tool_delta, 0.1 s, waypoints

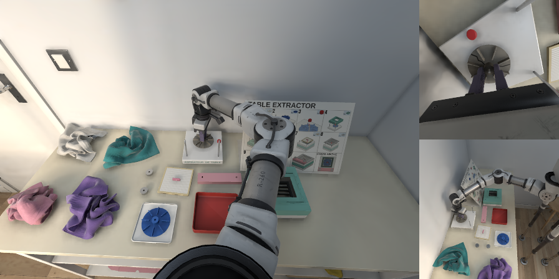R -29 617 620, 0 100 0, -28 0 -96, 22. Base. Head 2 46. Camera 678, 0 72 70, 100 0 0

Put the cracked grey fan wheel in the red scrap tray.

R500500476500500500490 B500500500 E500500
